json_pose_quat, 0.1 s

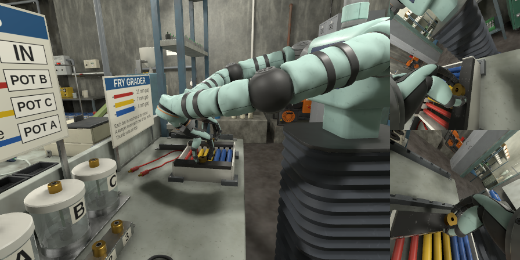R 446 -123 959, -1 0 -100, -76 -65 1, 33, tips 13 16 105, 18 62 105, 3 62 105. L 476 82 957, -1 0 -100, 82 57 0, 33, tips 12 -16 104, 17 -63 105, 3 -62 105. Base. Camera 460 732 1229, 6 -96 -26, -100 -5 -4
{"right": {"position": [0.446, -0.123, 0.959], "rotation": [0.001, 0.909, -0.417, -0.005], "gripper": 0.033, "thumb": [0.013, 0.016, 0.105], "index": [0.018, 0.062, 0.105], "middle": [0.003, 0.062, 0.105]}, "left": {"position": [0.476, 0.082, 0.957], "rotation": [0.004, -0.463, -0.886, -0.001], "gripper": 0.033, "thumb": [0.012, -0.016, 0.104], "index": [0.017, -0.063, 0.105], "middle": [0.003, -0.062, 0.105]}, "base": [0.000, 0.000, 0.000]}

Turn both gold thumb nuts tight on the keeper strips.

{"right": {"position": [0.446, -0.124, 0.960], "rotation": [0.001, 0.909, -0.417, -0.001], "thumb": [0.013, 0.017, 0.105]}, "left": {"position": [0.475, 0.080, 0.957], "rotation": [0.001, -0.462, -0.887, 0.000], "thumb": [0.012, -0.017, 0.104]}}
